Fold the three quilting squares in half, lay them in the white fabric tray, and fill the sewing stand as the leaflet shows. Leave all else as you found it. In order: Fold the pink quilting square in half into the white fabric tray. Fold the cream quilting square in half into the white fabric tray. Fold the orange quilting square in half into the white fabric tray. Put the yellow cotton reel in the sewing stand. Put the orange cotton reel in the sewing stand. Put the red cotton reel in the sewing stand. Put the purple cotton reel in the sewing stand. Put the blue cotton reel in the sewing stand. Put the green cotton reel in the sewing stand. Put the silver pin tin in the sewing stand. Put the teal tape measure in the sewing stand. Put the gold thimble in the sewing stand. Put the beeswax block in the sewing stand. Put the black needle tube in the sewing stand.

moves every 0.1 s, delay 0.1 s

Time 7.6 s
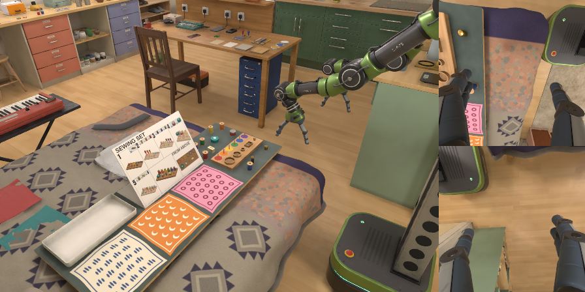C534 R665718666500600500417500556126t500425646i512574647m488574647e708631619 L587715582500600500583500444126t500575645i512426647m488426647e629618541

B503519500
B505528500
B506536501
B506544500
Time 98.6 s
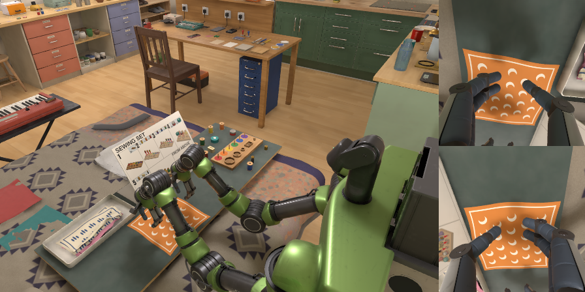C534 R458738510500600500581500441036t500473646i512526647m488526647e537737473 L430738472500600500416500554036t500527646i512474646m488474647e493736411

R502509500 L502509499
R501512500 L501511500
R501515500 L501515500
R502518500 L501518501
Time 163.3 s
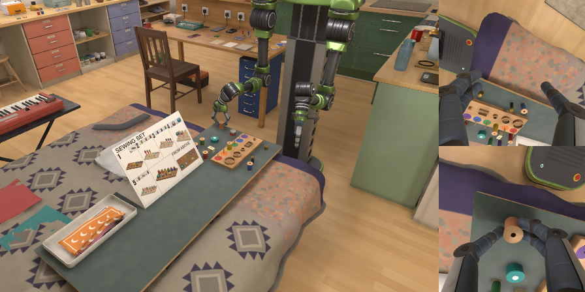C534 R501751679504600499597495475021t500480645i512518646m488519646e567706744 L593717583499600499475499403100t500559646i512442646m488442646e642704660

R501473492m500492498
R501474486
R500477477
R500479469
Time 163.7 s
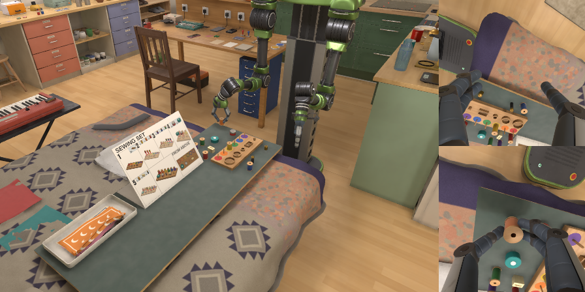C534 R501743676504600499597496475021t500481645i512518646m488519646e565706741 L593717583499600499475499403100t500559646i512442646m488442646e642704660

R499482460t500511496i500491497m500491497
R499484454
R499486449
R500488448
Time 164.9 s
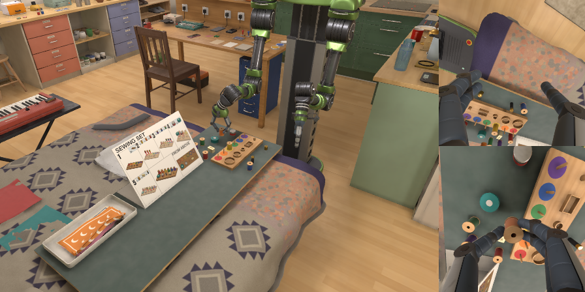C534 R501734630504600500597496475020t500481645i512518646m488519646e548700705 L593717583499600499475499403100t500559646i512442646m488442646e642704660

R504501455
R505502457
R505505462
R505508469
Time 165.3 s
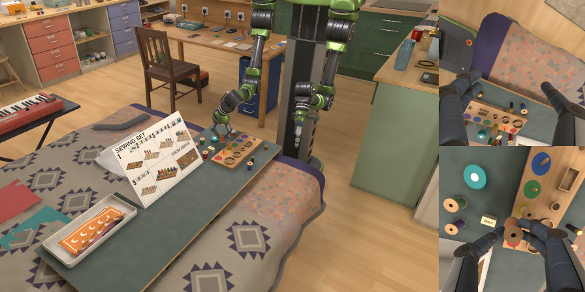C534 R502735615504600500597496475020t500481645i512518646m488519646e546694693 L593717583499600499475499403100t500559646i512442646m488442646e643705660

R505509476
R504508483
R503505490
hold
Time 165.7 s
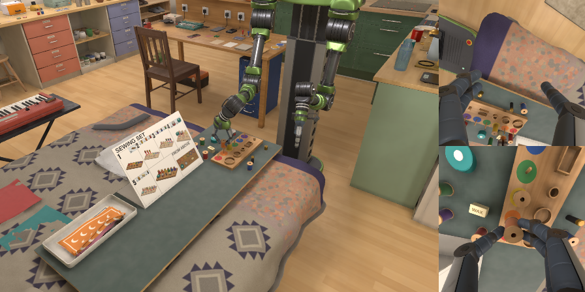C534 R503738607504600499597496475020t500481645i512518646m488519646e545689686 L593717583499600499475499403100t500559646i512442646m488442646e643705660

R501500499499500500500
hold
R500499501
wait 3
R500500502499500499500
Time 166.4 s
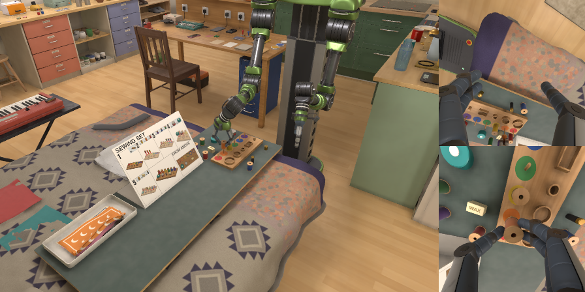C534 R503739607504600499597495475020t500481645i512518646m488519646e545689685 L593717583499600499475499403100t500559646i512442646m488442646e643705660

R500501502498500499500
R500503502498500499500m500490496
R500504502
R500504501
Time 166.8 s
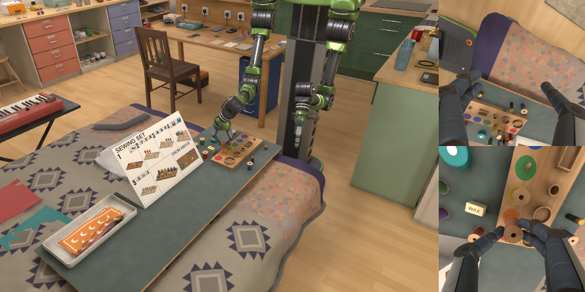C534 R503739607505600497597494475020t500481645i512518646m488518646e545689686 L593717583499600499475499403100t500559646i512442646m488442646e643705660

R500505501
R500506501
R500507501
R500509501
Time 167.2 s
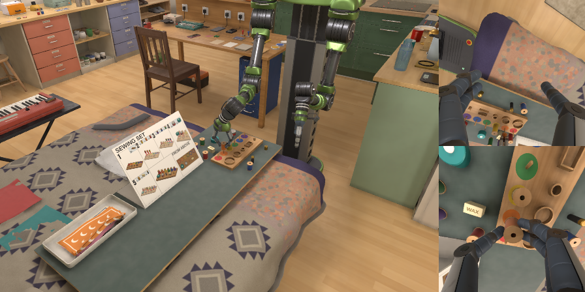C534 R503741607505600497597494475020t500481645i512518646m488518646e545690686 L593717583499600499475499403100t500559646i512442646m488442646e643705660

R500510501
R500511501
R500511501
R501511501
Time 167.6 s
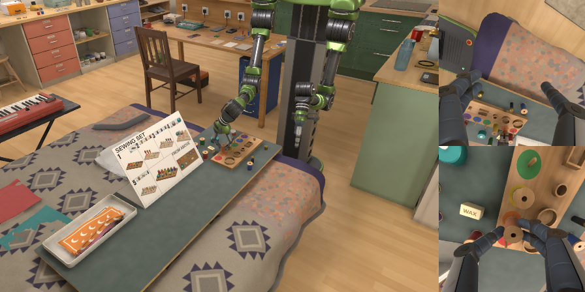C534 R503745607506600497597494475020t500481645i512518646m488518646e545690686 L593717583499600499475499403100t500559646i512442646m488442646e643705660

R501510501
R500507501
R500505501
R500503501
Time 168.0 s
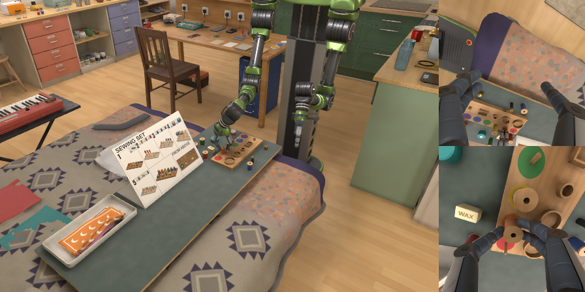C534 R503748607506600497597494475020t500481645i512518646m488518646e545690686 L593717583499600499475499403100t500559646i512442646m488442646e643705660

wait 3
Rt500505499i500495499m500495499
Rt500499500i500499500m500499500
Rt500498500i500501500m500501500
Rt500497500i500503500m500503500
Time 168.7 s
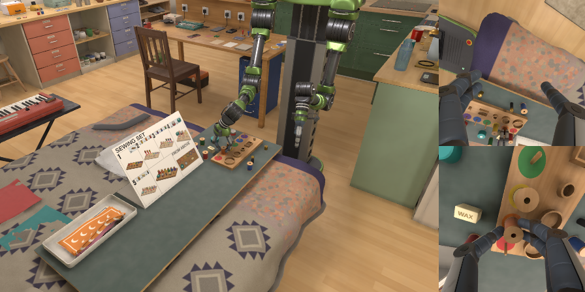C534 R503748607505600497597494475022t500480645i512518646m488519646e545690686 L593717583499600499475499403100t500559646i512442646m488442646e643704660

Rt500497500i500504500m500504500
Rt500492500i500510500m500509500
Rt500492500i500509500m500508500
hold
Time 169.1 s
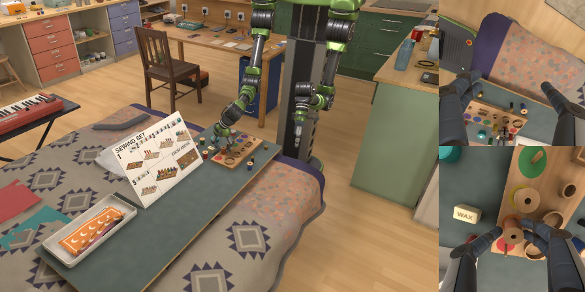C534 R503749607506600497597494475034t500474645i512525646m488525646e545690686 L593717583499600499475499403100t500559646i512442646m488442646e642705660

Rm500503500
Rt500498501
R500496501i500501500m500501500
R500491501
R500483501
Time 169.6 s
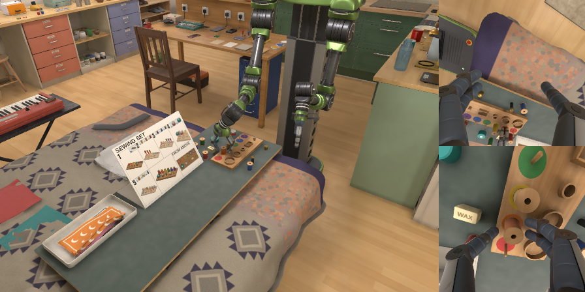C534 R503749607506600497597494475043t500469645i512529646m488529646e545690686 L593717583499600499475499403100t500559646i512442646m488442646e643705660

R500475501
R500472501
R501474501
R501481501
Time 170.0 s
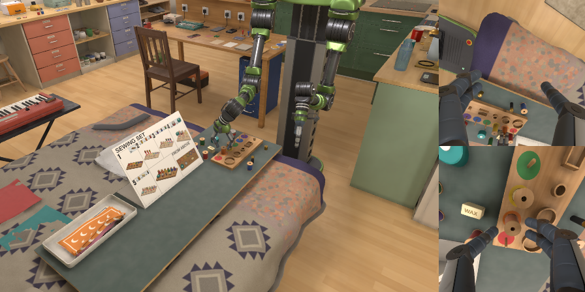C534 R503742607505600497597494475044t500468646i512530646m488530646e545690686 L593717583499600499475499403100t500559646i512442646m488442646e643705660

hold
hold
R500498501
hold
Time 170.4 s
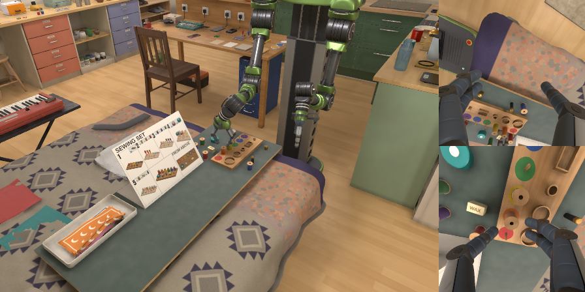C534 R503738607505600497597494475044t500468646i512530646m488530646e545690686 L593717583499600499475499403100t500559646i512442646m488442646e643705660

hold
R497499500500502500500
R493498499499504501500
R488497499499507501500
R484497499499509502500
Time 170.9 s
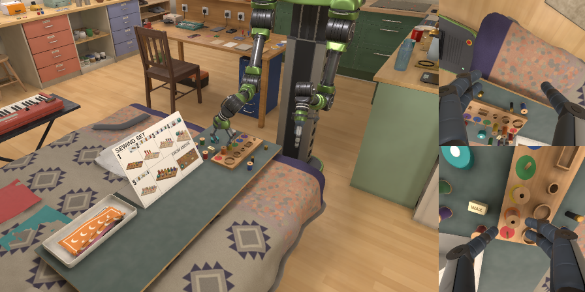C534 R502737607505600496596494473044t500468646i512530646m488530646e544689686 L593717583499600499475499403100t500559646i512442646m488442646e643705660

R479497498499511502500
R475498497498512502500
R472499497498512502500
R470500497498512502500
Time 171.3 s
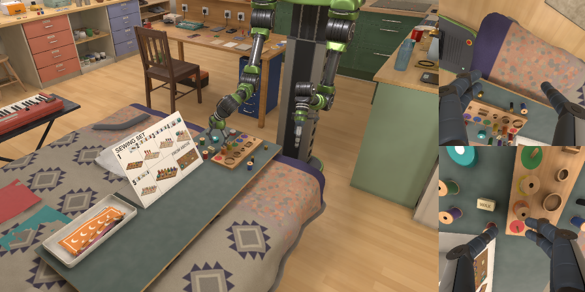C534 R495737606503600495592496461044t500468646i512530646m488530646e542687683 L593717583499600499475499403100t500559646i512442646m488442646e643705660

R468504498499511501500
R467508498498510501500
R470513499499508501500
R475516499499506501500
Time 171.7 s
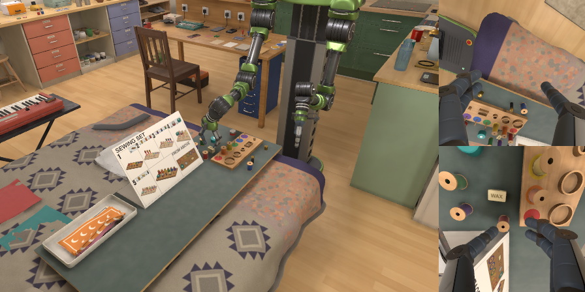C534 R484739605500600493587496450044t500468646i512530646m488530646e536682679 L593717583499600499475499403100t500559646i512442646m488442646e643705660

R483520498499504500500
R491523498
R496524498
R499524500
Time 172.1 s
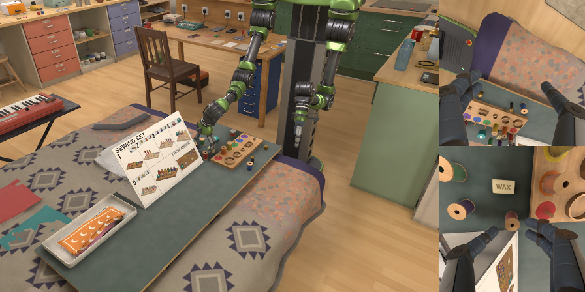C534 R479745604500600492584496446044t500468646i512530646m488530646e532678676 L593717583499600499475499403100t500559646i512442646m488442646e643705660

R500520500
R500516501
R501510501
hold
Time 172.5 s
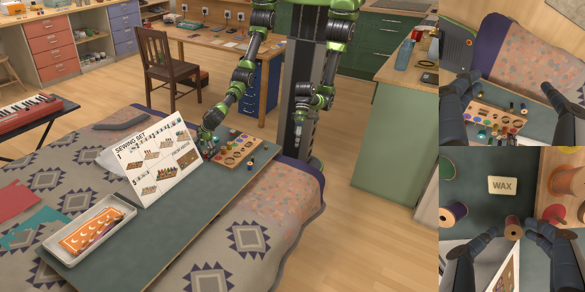C534 R479752604500600492584496446044t500468646i512530646m488530646e531675674 L593717583499600499475499403100t500559646i512442646m488442646e643705660

hold
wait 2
Rt500506500i500495500m500495500
hold
Rt500506500
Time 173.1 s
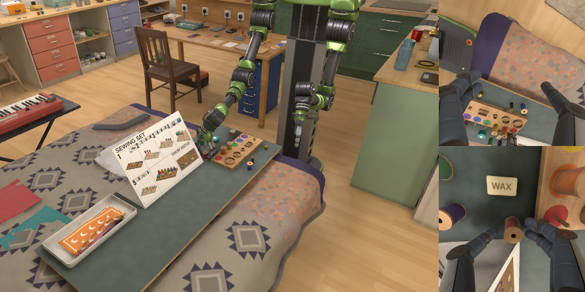C534 R479753604500600492584496446042t500470646i512529646m488529646e531675674 L593717583499600499475499403100t500559646i512442646m488442646e643705660

Rt500506500i500495500m500495500
Rt500506500i500495500m500496500
R500499501t500506500m500496500
Rt500506500i500495500m500496500
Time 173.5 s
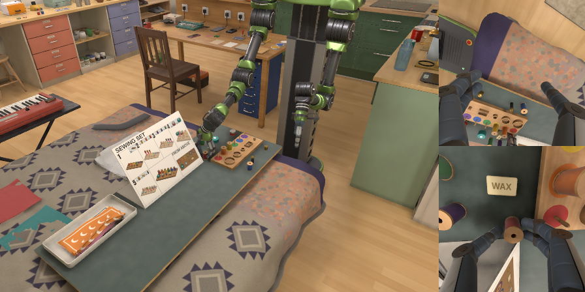C534 R479753604500600492584496446028t500478646i512523646m488523646e531675674 L593717583499600499475499403100t500559646i512442646m488442646e643705660

Rt500506500i500495500m500496500
Rt500500499i500499500m500501500
Rt500505498i500497499m500497499
Rt500510496i500493498m500493498
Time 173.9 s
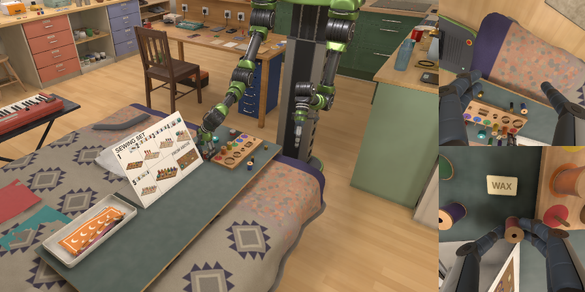C534 R479753603500600492584496446023t500481646i512520647m488522647e531675674 L593717583499600499475499403100t500559646i512442646m488442646e643705660

Rt500514495i500490497m500489497
hold
Ri500490496
hold
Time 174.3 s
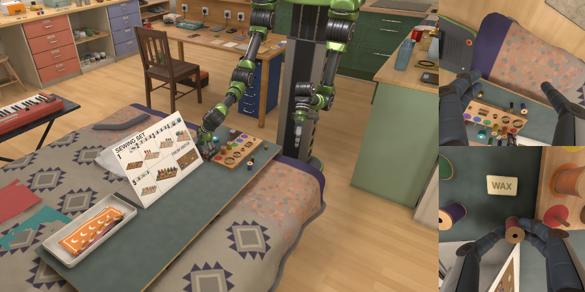C534 R479753603500600492584496446020t500483645i512520647m488521646e531675674 L593717583499600499475499403100t500559646i512442646m488442646e643705660

hold
R501495501
R501492501
R501487501
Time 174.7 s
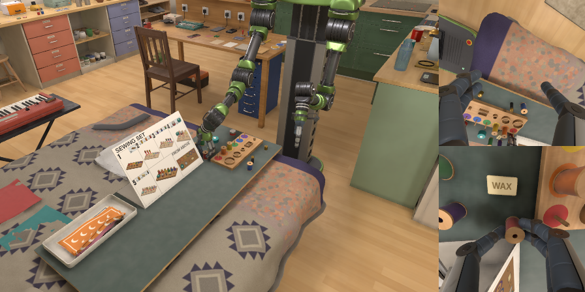C534 R479753603500600492584496446020t500483645i512519646m488520646e531675674 L593717583499600499475499403100t500559646i512442646m488442646e643705660

R501483502
R501479502
R502477502
R504476501500499500500
